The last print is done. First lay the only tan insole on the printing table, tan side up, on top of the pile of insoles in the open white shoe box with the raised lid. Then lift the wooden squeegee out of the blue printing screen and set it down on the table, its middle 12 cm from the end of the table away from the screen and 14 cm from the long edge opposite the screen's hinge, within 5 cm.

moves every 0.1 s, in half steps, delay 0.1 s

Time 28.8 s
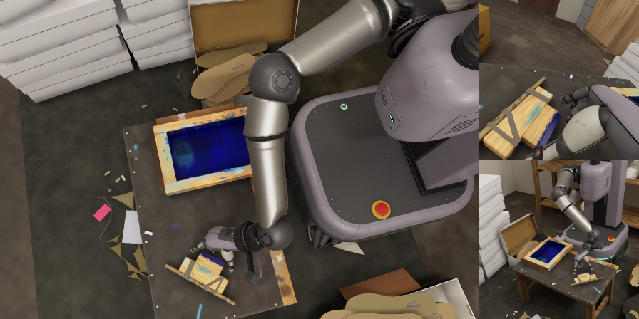C571 R491734269480589460410500544059t513490603i513587605m505536562r491534555e517656338

R478404507474490512500
R476408503472490510500
R480424501476490509500
R484442500482492508500
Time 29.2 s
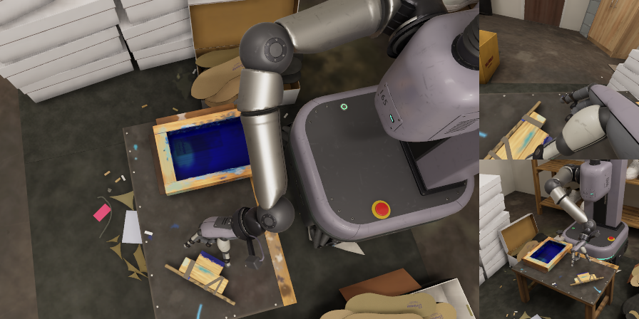C571 R488718270477582448408500540060t513489603i513587605m505536562r491534555e513645346

R490464499488496505500
R494484500495498503500
hold
hold
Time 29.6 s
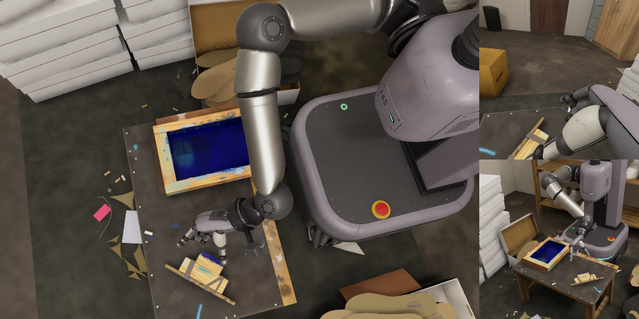C571 R486710270476577440407500537060t513489603i513587605m505536562r491534555e512641351

hold
hold
hold
R497504500
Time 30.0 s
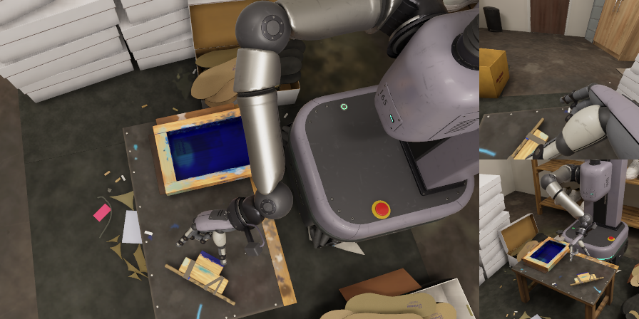C571 R486710270476577440407500536060t513489603i513587605m505536562r491534555e512640351

hold
hold
hold
hold
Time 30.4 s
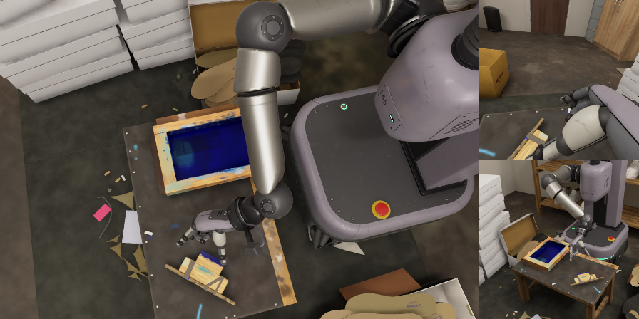C571 R486710270476577440407500537060t513489603i513587605m505536562r491534555e512640351

done
